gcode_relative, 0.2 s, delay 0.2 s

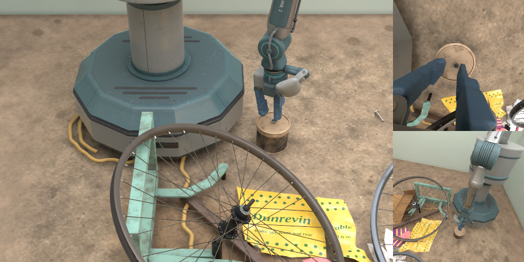R 154 354 119, 5 8 -100, 49 87 9, 28. Camera 1488 171 1285, -73 -3 -68, -2 100 -2

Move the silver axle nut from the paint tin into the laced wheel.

G4 P0
